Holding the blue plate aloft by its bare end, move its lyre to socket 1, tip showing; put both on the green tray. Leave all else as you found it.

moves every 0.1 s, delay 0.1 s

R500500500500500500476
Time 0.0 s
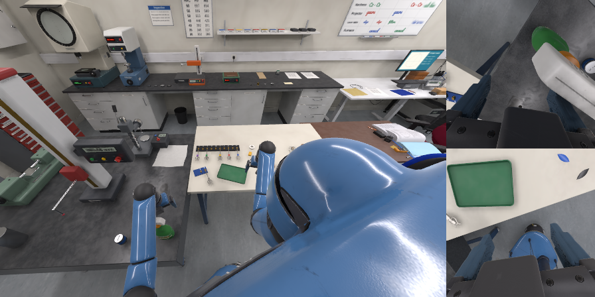C545 R550684383491599513598511486094e542653301 L430689328502599513411508456094e445648244

R494500502500499500500 L502499505501497500500
R484500505500497499500 L504498512503492500500
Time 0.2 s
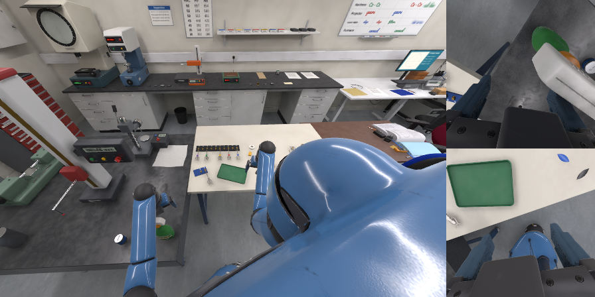C545 R550684383491599513598511486094e542653302 L430689328502599513411508455094e445648244

R473500509499495498500 L507497519505487499500
R464500513499493498500 L511497523507484499500
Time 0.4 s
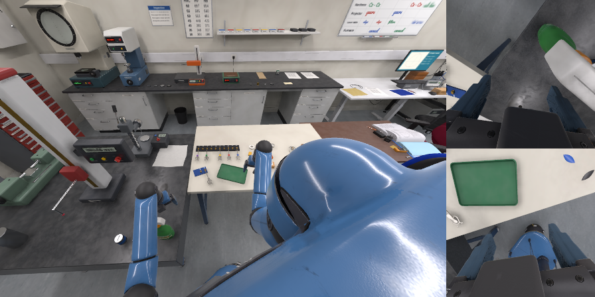C545 R545684385492599512599510489081e541653302 L431688331501599516415509449094e445648245

R459500515499492498500 L513496523507483499500
R457500515499491498500 L515495522507483498500
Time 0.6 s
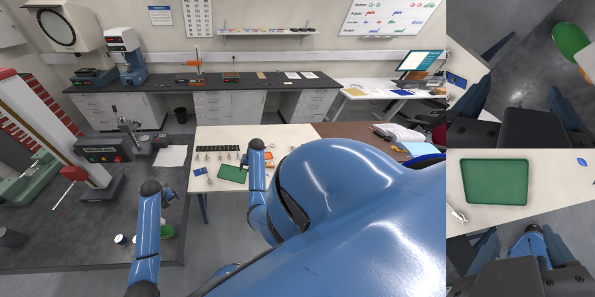C545 R536684388493599511600508495070e539652305 L434687337500598521422513438094e446647247

R457499515499491498500 L517494521508483497500
R457499515498491498500 L518494520508483497500
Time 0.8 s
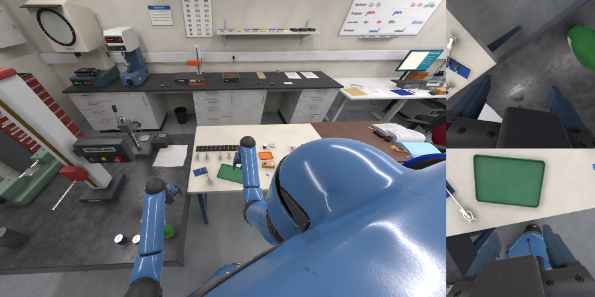C545 R527684391494599509600506502070e536650308 L437686341498596526431518429094e448646248

R457500515498491498500 L519493518508483497500
R457500515499492498500 L519493517508484496500
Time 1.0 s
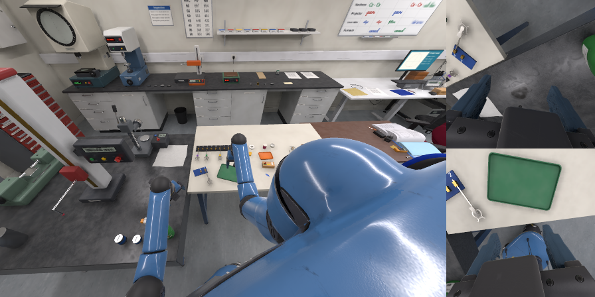C545 R515684395496600507599504510070e530647316 L442684347496594533445526421094e450646249

R457500515499492499500 L520493517508484495500
R457500515499491499500 L521492516508484495500
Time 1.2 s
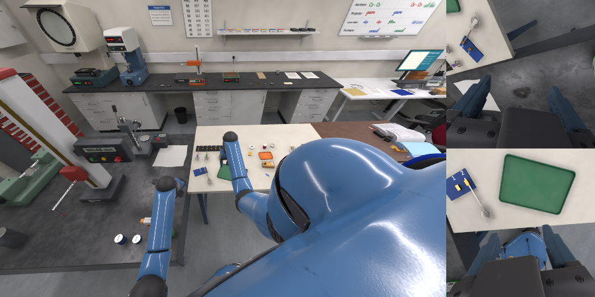C545 R507684398496600506599503515070e527645318 L445683350495593537453531417094e451645250

R457499515499491498500 L521492515508484495500
R457499515498492498500 L521492514508484495500
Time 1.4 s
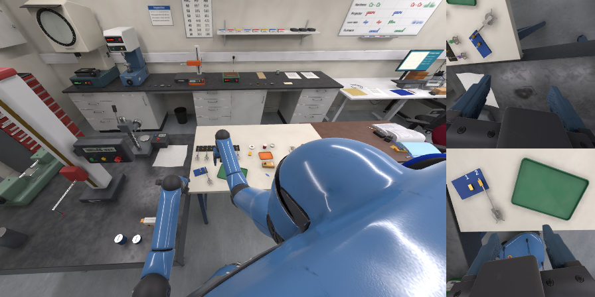C545 R498685401497600504598502522070e523642322 L450682354494590542465537414094e453645250

R459499515498492499500 L521492513508485494500
R462499513499492499500 L521493512508486494500
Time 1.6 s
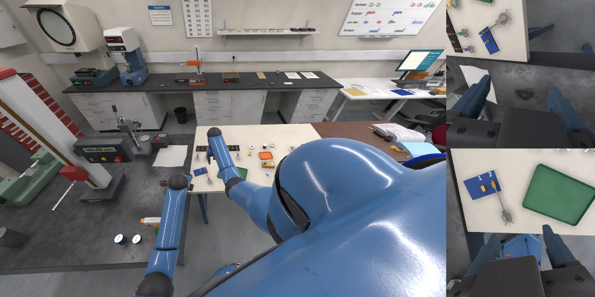C545 R486684406499600502596500529070e515634330 L456680357492587548481546413094e456645251

R467499511499493499500 L518494510507488495500
R472500510499495500500 L515494509506490495500
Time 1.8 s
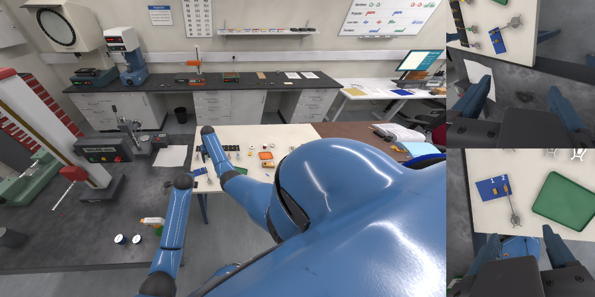C545 R480685407500600501594500533070e512631332 L460679359490586551489550414094e457644251

R481499506500497500500 L510496506504494497500
R493499502500498500500 L504498502502498499500
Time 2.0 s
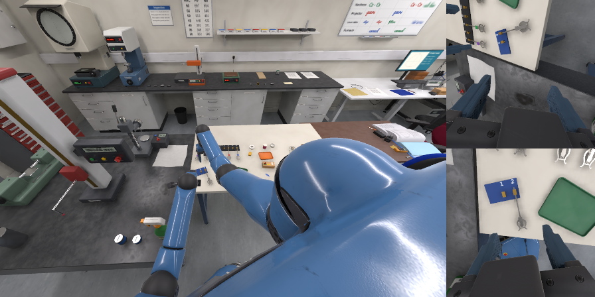C545 R474685410500600500593500537070e508625336 L462677361490584554497554416094e459644252

hold
hold
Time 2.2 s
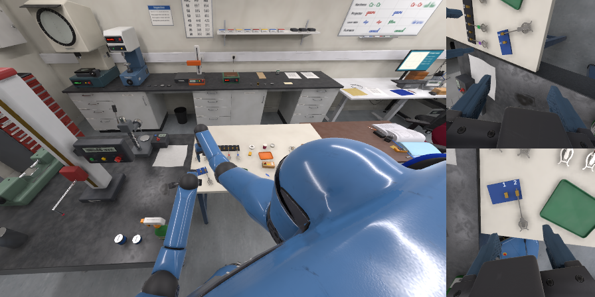C545 R473685410500600500593500538070e507623337 L463677362490583554497554416094e459644252

L500500499
hold
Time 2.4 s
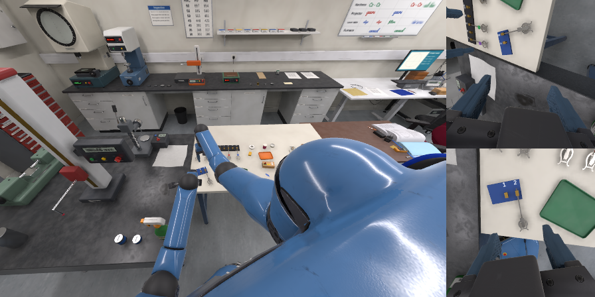C545 R473684410500600500593500538070e507624337 L463677362490583554497554416094e459644252

hold
R500504500e500505499 L500504500e500504500
R500511500e500512499 L500511500e500511500
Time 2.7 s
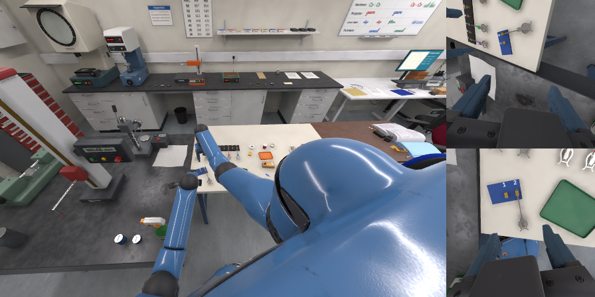C545 R473684410500600500593500538070e507624337 L463677361490583554497554416094e459645252

R500517500e500519500 L500517500e500518500
R500522500e500522500 L500522500e500521500
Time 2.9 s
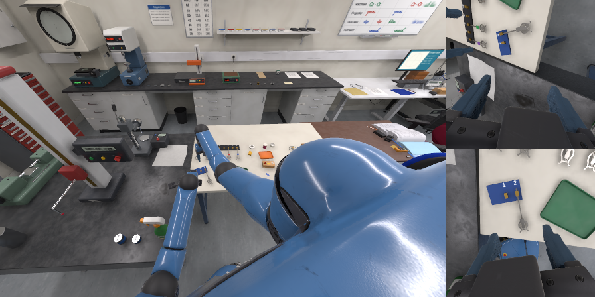C545 R473685410500600500593500538070e507624337 L463678362490583554497554416094e459644252

R500527500e500522500 L500526500e500522499
R500526500e500521500 L500526500e500521499
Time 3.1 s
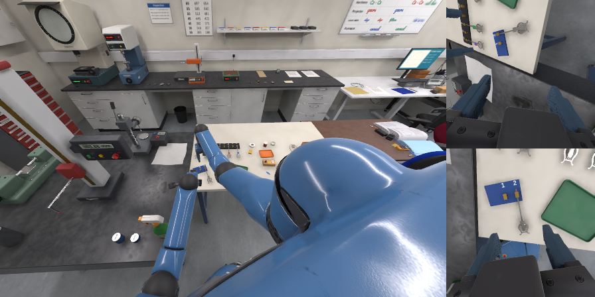C545 R473685410500600500593500538070e507624337 L463678362490583554497554416094e459644252

R500520500e500521500 L500521500e500520500
R500519500e500521499 L500520499e500520500
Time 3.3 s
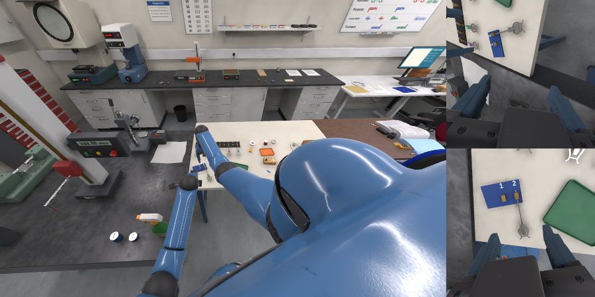C545 R473686410500600500593500538070e507623337 L463679361490583554497554416094e459644251

R500520499e500521499 L500520499e500520500
R500519500e500520500 L500519499e500520500
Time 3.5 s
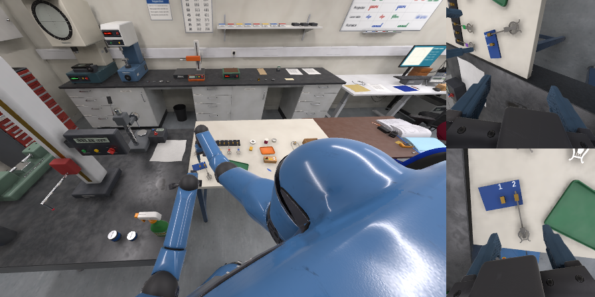C545 R473686410500600500593500538070e507625337 L463679361490583554497554416094e459645251

R500520500e500521500 L500520500e500520500
R500520500e500521500 L500520500e500520500
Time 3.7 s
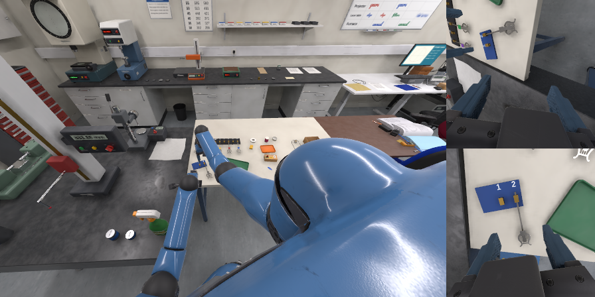C545 R473686410500600500593500538070e507624337 L463679361490583554497554416094e459644251

R500520500e500521499 L500519500e500520500
R500516500e500521499 L500516500e500520501
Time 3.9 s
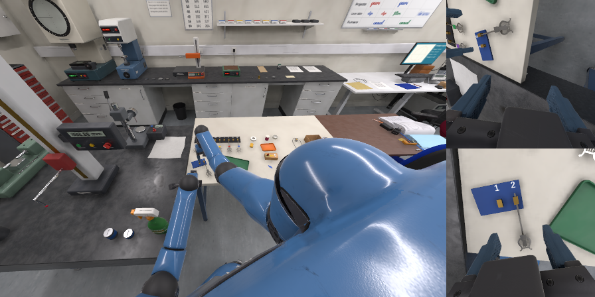C545 R473686410500600500593500538070e507624337 L463679361490583554497554416094e459644251

R500510500e500519499 L500511500e500517501
hold
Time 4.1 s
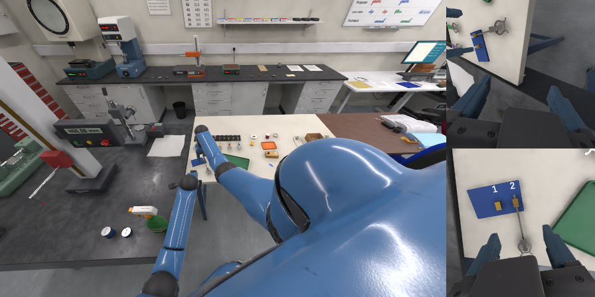C545 R473685410500600500593500538070e507624337 L463678361490583554497554416094e459645252

R500500499
hold
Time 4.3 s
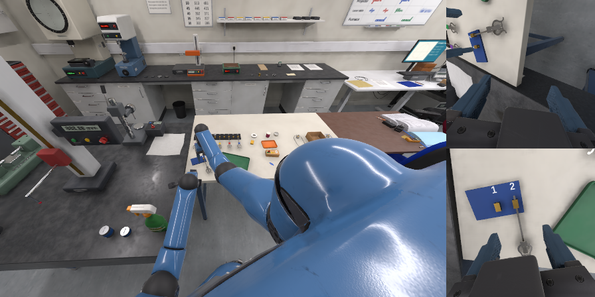C545 R473684410500600500593500538070e507624337 L463677361490583554497554416094e459644252

hold
hold
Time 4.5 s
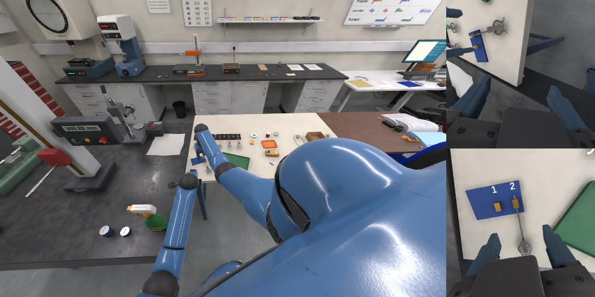C545 R473684410500600500593500538070e507624337 L463677362490583554497554416094e459644252

R500511500500500500460
R500522500501501500460
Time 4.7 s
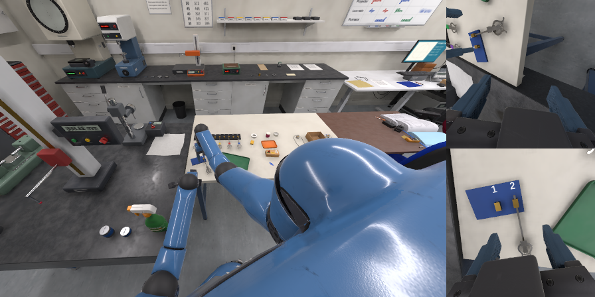C545 R473685410500600501593500538070e507623337 L463677362490583554497554416094e459644252

R499525500501501501460
R499524500
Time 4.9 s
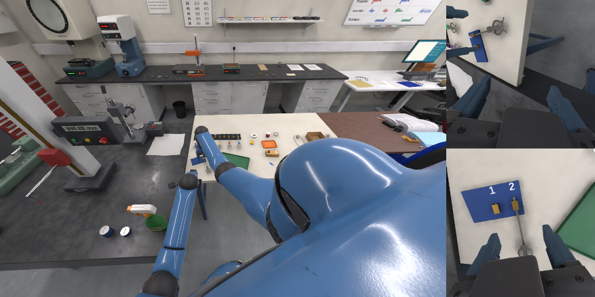C545 R473689410500600501593499537070e507624337 L463677362490583554497554416094e459644252

R500519501500500500461
R500513500
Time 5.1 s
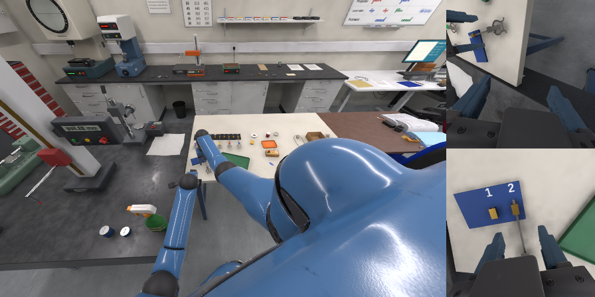C545 R473696410500600501593500537041e506621339 L463677362490583554497554416094e459644252

R500506500
R500501500
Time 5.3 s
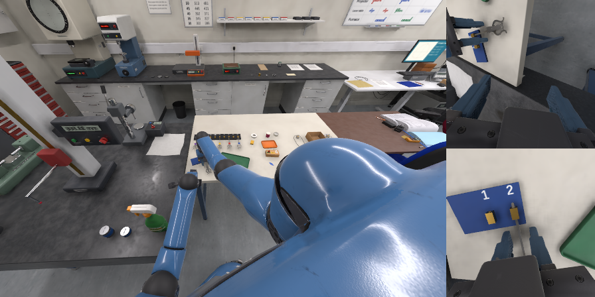C545 R473698410500600500593500537028e506621339 L463677362490583554497554416094e459644252

hold
R500500499501500500476
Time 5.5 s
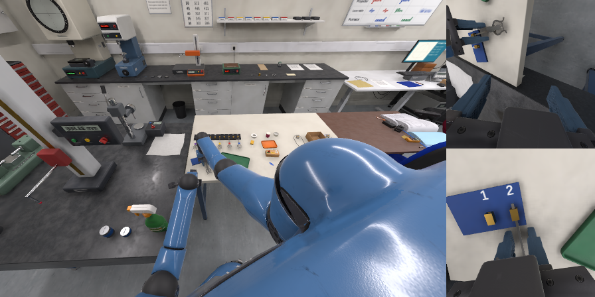C545 R473698410500600501593500537024e506621339 L463677362490583554497554416094e459644252

hold
hold
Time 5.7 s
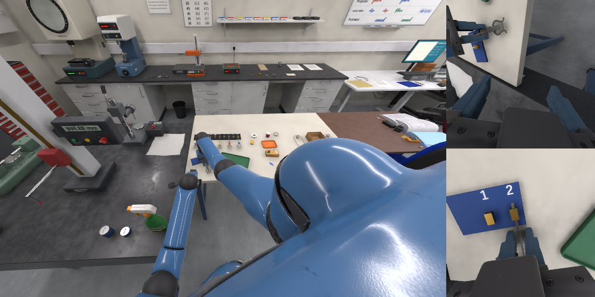C545 R473698410500600501593500537010e506622339 L463677362490583554497554416094e459644252

hold
hold
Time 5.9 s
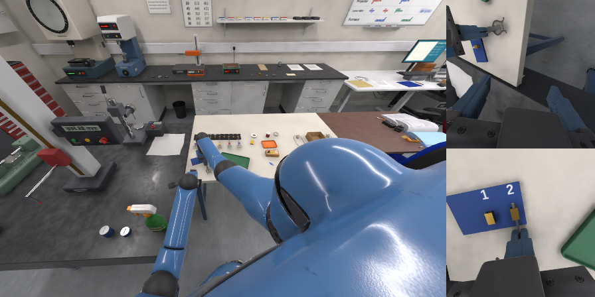C545 R473698410500600502593500537002e506622338 L463677362490583554497554416094e459644252

hold
R501493500500499501500 L502498502501497497500
R502485501500496501500 L503495505502493494500
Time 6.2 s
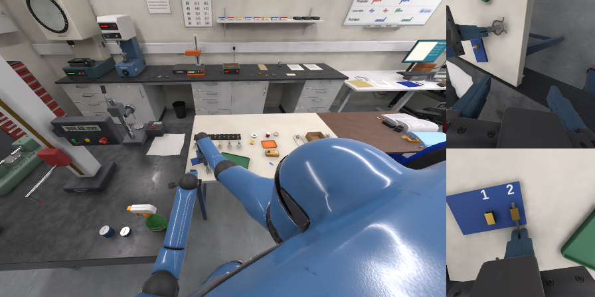C545 R473697410499600502593500538002e507623338 L463677362490583555500555416094e459644252

R504481502500491502500 L504493507503490491500
R506480503500487504500 L506491508503489489500
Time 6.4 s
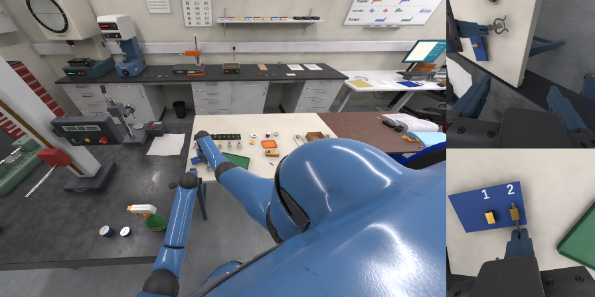C545 R474693410498600502590501544002e508624337 L464676364492583556510556418094e459643253

R510480502500484505500 L506491509503488489500
R512481501500483505500 L506491510504487488500
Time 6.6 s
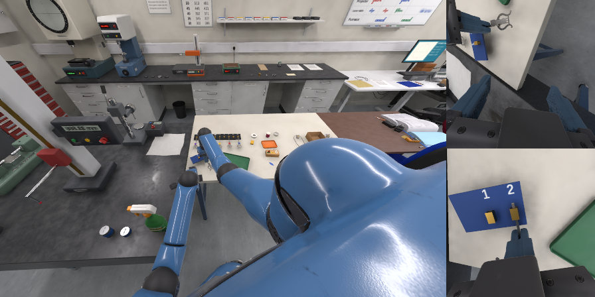C545 R475690411495600501586504551002e509625337 L465674365493582557519557420094e460643254

R513484499501483505500 L506491510504488487500
R514487496502483505500 L505492510503488488500
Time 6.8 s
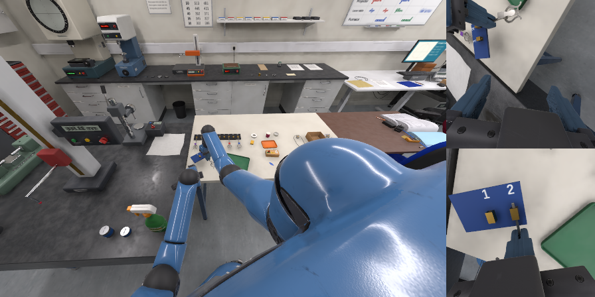C545 R478686411491600501578507563002e511627336 L466672367495581559533557424094e460642255

R515490494502484504500 L505492510502488488500
R516493493502484504500 L506492511503488487500
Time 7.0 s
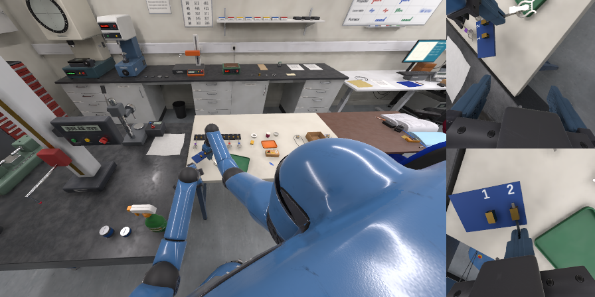C545 R482683410487599501566508574002e516631334 L468670370498580560548554430094e460640258

R515497492502483505500 L506494512503488487500
R515499492502484505500 L506495512502488487500
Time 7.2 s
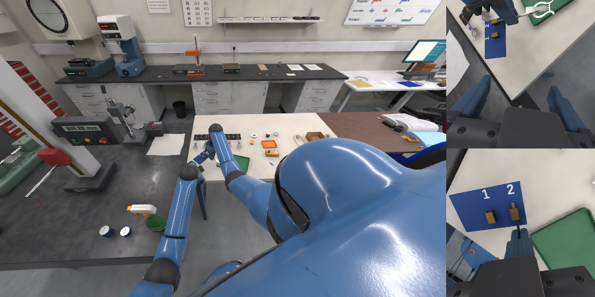C545 R485682409484599501558509581002e517632333 L469669373500579561557551435094e460640258

R514499492502485504500 L505496512502488487500
R511500493502487504500 L505498512502488487500
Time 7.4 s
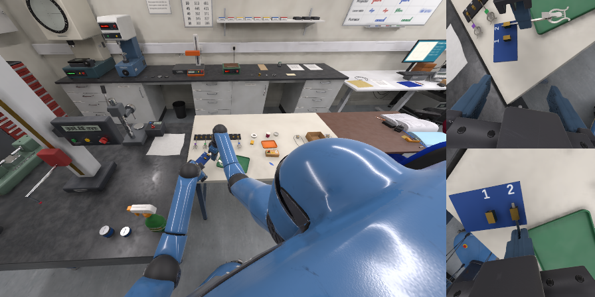C545 R489682406480598500545509589002e521636330 L470668376502578563570544444094e460637261

R508500495502490503500 L504500512502488487500
R507500496501493502500 L504501512502489487500
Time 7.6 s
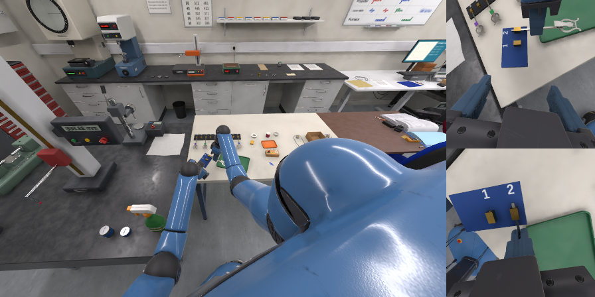C545 R491682405477597500537509592002e523637329 L471668379504576564579537451094e460636263

R504499497501496501500 L503504510502490488500
R501499499 L502505509501491489500
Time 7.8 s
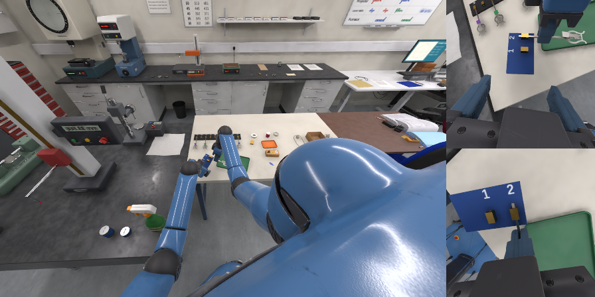C545 R492682405476597499534509594002e523638328 L472669381506575565585531457094e460635263

L501504507501493491500
L501503504501495494500
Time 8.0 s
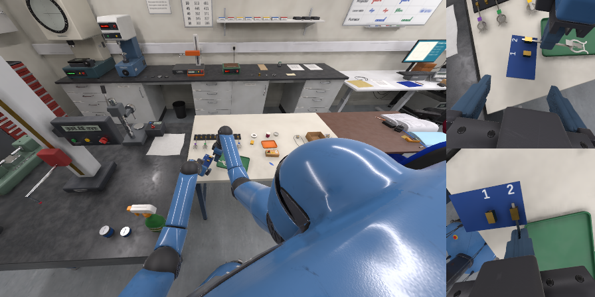C545 R492682405476597500534508594002e524638328 L472670383507575566590524463094e460634265

L501502501500497497500
R500499500500500501500
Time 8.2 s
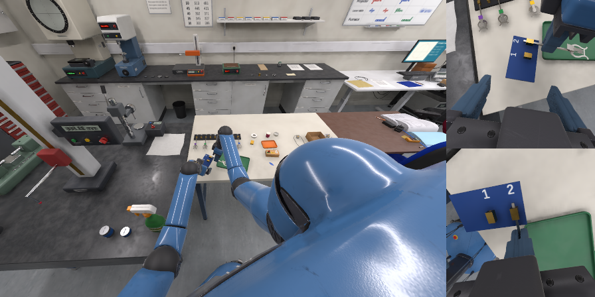C545 R492682405477597500534508594002e524638328 L473671384508574567592521466094e460634265

hold
hold
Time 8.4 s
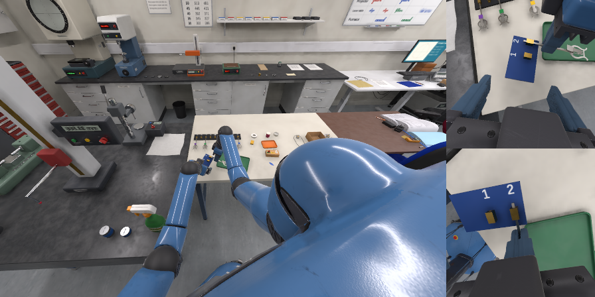C545 R492682405476597500534509594002e524638328 L473671384508574567592521466094e460634265

L501508507500501500486
L502516515501501500500
